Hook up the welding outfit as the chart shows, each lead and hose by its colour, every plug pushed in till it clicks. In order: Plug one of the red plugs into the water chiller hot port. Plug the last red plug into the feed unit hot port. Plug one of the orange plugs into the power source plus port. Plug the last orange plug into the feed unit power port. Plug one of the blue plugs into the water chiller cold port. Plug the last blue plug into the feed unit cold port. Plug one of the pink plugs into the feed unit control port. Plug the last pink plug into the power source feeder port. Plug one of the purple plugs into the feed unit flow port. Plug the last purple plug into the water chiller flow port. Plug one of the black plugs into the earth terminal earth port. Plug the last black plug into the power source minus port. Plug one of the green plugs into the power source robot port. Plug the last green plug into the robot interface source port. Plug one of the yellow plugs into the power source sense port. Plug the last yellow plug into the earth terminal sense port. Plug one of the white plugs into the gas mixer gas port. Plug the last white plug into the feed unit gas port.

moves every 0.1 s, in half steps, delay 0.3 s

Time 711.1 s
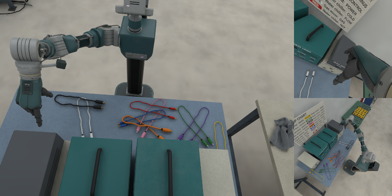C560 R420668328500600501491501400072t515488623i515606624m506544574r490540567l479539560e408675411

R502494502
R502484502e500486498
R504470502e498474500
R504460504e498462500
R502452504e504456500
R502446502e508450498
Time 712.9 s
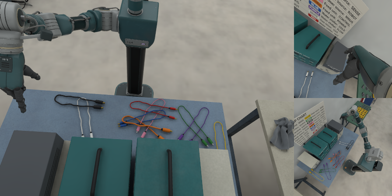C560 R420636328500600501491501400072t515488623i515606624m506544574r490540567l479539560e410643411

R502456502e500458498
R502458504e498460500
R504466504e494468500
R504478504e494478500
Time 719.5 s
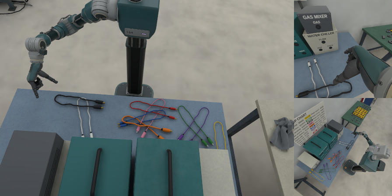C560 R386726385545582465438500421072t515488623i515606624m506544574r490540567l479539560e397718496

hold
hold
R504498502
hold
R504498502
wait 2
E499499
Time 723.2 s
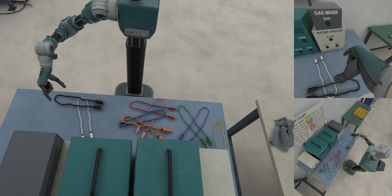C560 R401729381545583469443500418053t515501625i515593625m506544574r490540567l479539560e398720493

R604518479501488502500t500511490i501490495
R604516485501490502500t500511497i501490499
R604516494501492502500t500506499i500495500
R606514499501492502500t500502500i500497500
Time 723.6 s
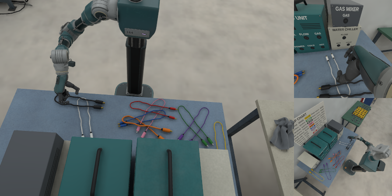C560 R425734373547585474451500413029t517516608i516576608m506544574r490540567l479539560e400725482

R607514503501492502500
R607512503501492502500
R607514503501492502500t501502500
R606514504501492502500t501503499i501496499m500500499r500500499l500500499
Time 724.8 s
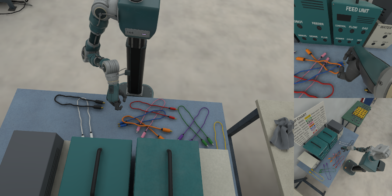C560 R492743373547587484468500405014t517527606i518567607m506544575r490540566l479538559e435745460

R601516529501490502500e513492453
R599518530501492502500e528496462
R602516531501492502500e552504480
R604516532501490502500e568506491
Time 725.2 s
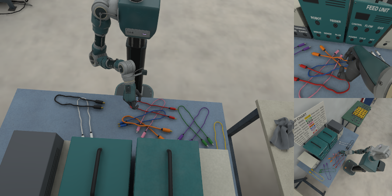C560 R514747378546588488474500403014t517527606i518567607m506544575r490540566l478539559e443746454

R604516531501490502500e568504496
R598520528501490502500e564500497
R587534522e552498496
R576548516500496500500e526494474
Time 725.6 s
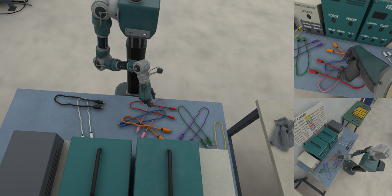C560 R535750385545589491480500402014t517527606i518567607m506544575r490540566l478539559e456746451

R557556507500496500500e503488455
R537554500500498500500e496490465
R517534499e498494486
R505512502
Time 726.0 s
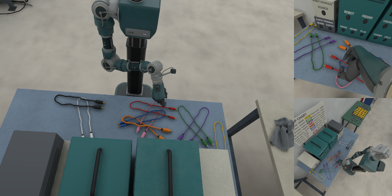C560 R553758389545589493485500401014t517527606i518567607m506544575r490540566l478539559e463745446

hold
hold
hold
hold
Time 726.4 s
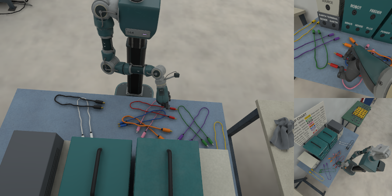C560 R556764388545589494485500401014t517527606i518567607m506544575r490540566l478539559e462744444

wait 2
R503512501
R509526501
R513536501e500496489
R518542501e499492477
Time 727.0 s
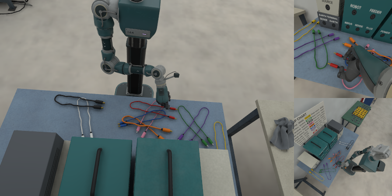C560 R556764388545589494485500401014t517527606i518567607m506544575r490540566l478539559e462744445

R517544499e500494480
R515540500498500501500e504494483
R513532501e503492481
R513526499e503492481
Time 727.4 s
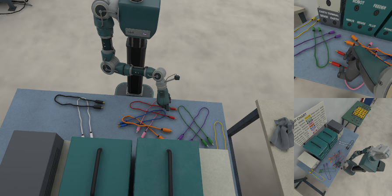C560 R559772388545589494485500401014t517527606i518567607m506544575r490540566l478539559e462743442

R509520501e504494483
R507514501e502494484
R505508502
hold
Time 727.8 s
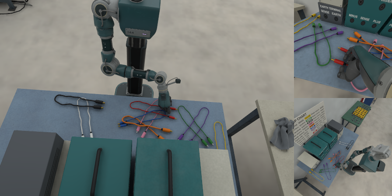C560 R562779388545589493485500401014t517527606i518567607m506544575r490540566l478539559e463742438

Rr500500501
Rt500502500i500498500
Rt500505500i500496500
Ri500495500
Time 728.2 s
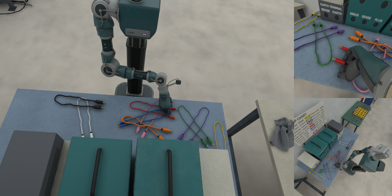C560 R562780388545589493486500401014t517527606i518567607m506544575r490540565l478539559e463741437

Ri500495500
Rt500502500i500495500
Ri500495500
Rt500502500i500501500
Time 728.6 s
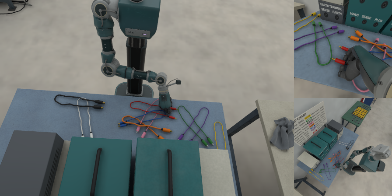C560 R562780388545589493485500401007t517531606i518562608m506544575r490540566l478539559e463741437

Rt501501499i501497499
Rt501509496i502490495m500500497r500501498l501500498
Rt502516491i503483490r500500497
Rt502518490i503482489m500500497r500500497l501500497
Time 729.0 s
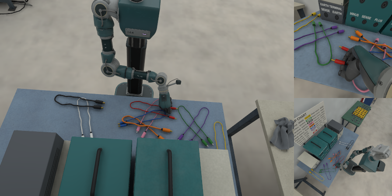C560 R562780388545589493485500401004t517533606i518560608m506544574r490540566l478539559e463741437

Rt502518490m500500497r500500497
Rm500500497r500500497l500500498
Rt502519490i503482489m500500497r500500497l500500498
Ri503482488m500500497r500500497l500500498
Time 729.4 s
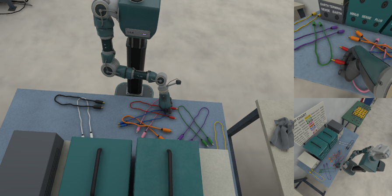C560 R563781388545589493486500401002t518534606i519558607m506544571r490540563l479539557e463741437

R500498500
R500490500t502518489m500500497r500501497l500501498e498496490
R501476502e497490477
R501456502500500500500e493480457
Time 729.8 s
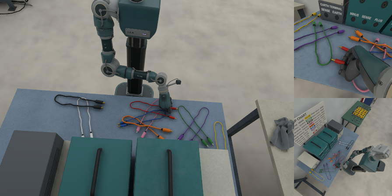C560 R563780388545589493486500401001t517534606i518558608m506544567r490540559l479540554e463741437

R501438502m500501498r500501499l500501498e492472445
R497418499500500496500e492474454
R492406497500502489500e486482471
R482400492497504482500r499502499e474490485
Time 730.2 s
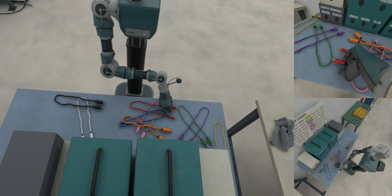C560 R562774388545589493485500401001t517534606i518558608m506544565r490541557l478541552e462738429

R473400487496506474500e464496491
R468402485496506469500e458498498
R467404483495506467500e457498501
R466404482493506468500e460496502
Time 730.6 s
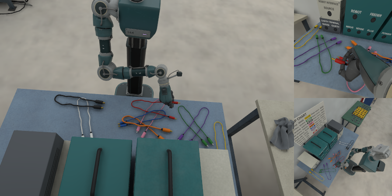C560 R560754386553584491483500401002t517535606i518558608m506545563r490543556l478541551e457735425

R465406478492508471500e464494498
R464408472493508473500t502514492i503485491m500501499l500501500e469492493
R464410470493508473500t501509495i502489494r500501499e472490490
R463410468494508474500t501508496i502491495r500500499
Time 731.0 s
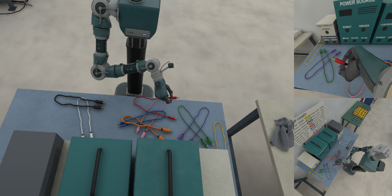C560 R554735382569571486479501402002t517535606i518558608m506545563r490543556l478541551e450735425

R463410468493506477500
R463410468493506477500e481486486
R464410470492508475500e483484485
R469408472492508475500e493486483
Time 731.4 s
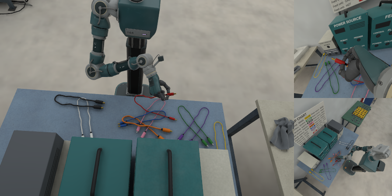C560 R546716375580556478474501404003t518534606i518558608m506546562r490544555l478542550e444733423

R477406475492508475500e505486481
R487404479490508476500e513482473
R493400483490508476500e507466458
R496400486490508476500e497450447
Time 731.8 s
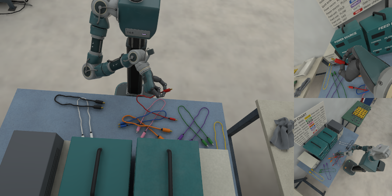C560 R538696368587539471469501405003t518534606i520558608m506546562r490543555l478542550e441730420

R498398486489508474500e496442443
R499400487489508474500e497438445
R497398488490508476500e504442453
R492398490488508477500e499438457
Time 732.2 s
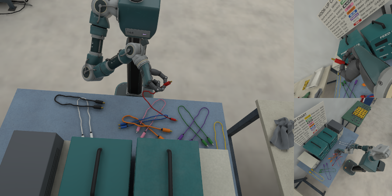C560 R535671363591519464463500407003t518534606i520558608m506546562r490543555l478542550e443719409

R484400494489508479500e500444463
R474404496490508480500e504456472
R468404500490506482500e508462477
R464404502490506482500e502458478
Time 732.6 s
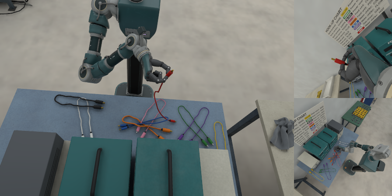C560 R534652360591502458458501409003t518534606i520558608m506546562r490543555l478542550e443710401

R464406502490506482500e481440475
R470418500492506486500t501509496i501490494r500500501e483442479
R474436500494506490500t501511495i501488493e492460486
R488464503495502493500t502513494i502486492e500484496
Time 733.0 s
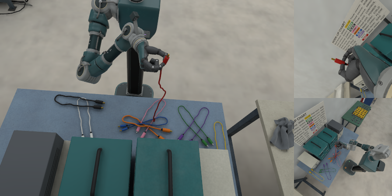C560 R526628359587484454454501411003t518534606i520558608m506546562r490543555l478542550e442696394

Rt502514493i503486491e500496500
R503498503
hold
hold
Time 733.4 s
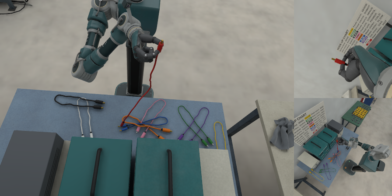C560 R521617359585477453451500413003t518534606i518557608m506546562r490543556l478542551e441691392

hold
R506500504
hold
R506500504
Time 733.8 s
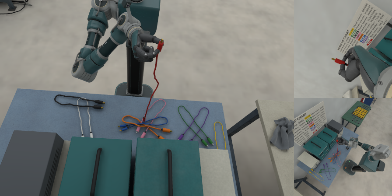C560 R521617359585476453451500413003t518534606i518557608m506546562r490543556l478542551e441691392

hold
hold
hold
hold
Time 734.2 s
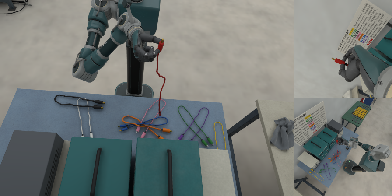C560 R521617359585477453451500413003t518534606i518557608m506546562r490543556l478542551e442691392

hold
hold
hold
hold
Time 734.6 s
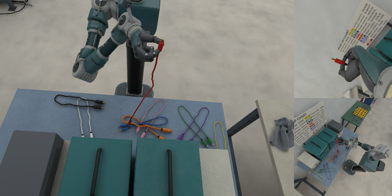C560 R521617359585476453451500413003t518534606i518557608m506546562r490543556l478542551e442691392

hold
hold
hold
hold
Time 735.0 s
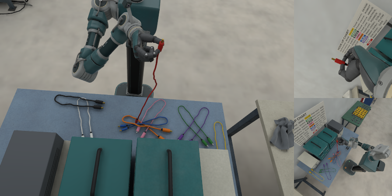C560 R521617359585477453451500413003t518534606i518557608m506546562r490543556l478542551e442691392

hold
hold
hold
hold
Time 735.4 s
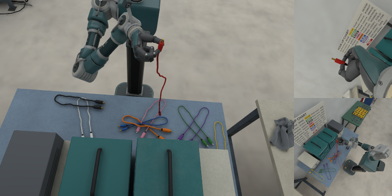C560 R521617359585476453451500413003t518534606i518557608m506546562r490543556l478542551e442691392

hold
hold
hold
hold
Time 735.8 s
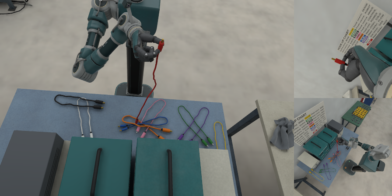C560 R521617359585476453451500413003t518534606i518557608m506546562r490543556l478542551e442691392

hold
hold
hold
hold
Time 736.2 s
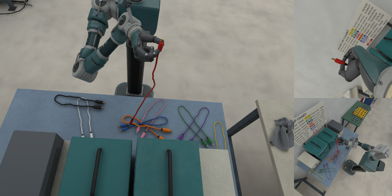C560 R521617359585477453451500413003t518534606i518557608m506546562r490543556l478542551e442691392

hold
hold
hold
hold
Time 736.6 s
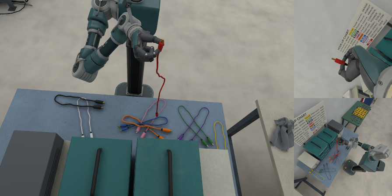C560 R521617359585476453451500413003t518534606i518557608m506546562r490543556l478542551e442691392

hold
hold
hold
hold
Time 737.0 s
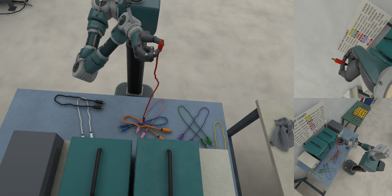C560 R521617359585476453451500413003t518534606i518557608m506546562r490543556l478542551e442691392

hold
hold
hold
hold
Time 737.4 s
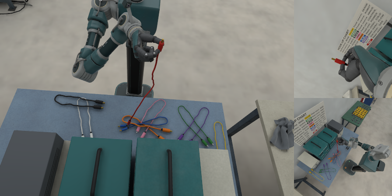C560 R521617359585477453451500413003t518534606i518557608m506546562r490543556l478542551e442691392

hold
R478504494503504501500
R450510484503510501500
R425514475501512502500e438516523
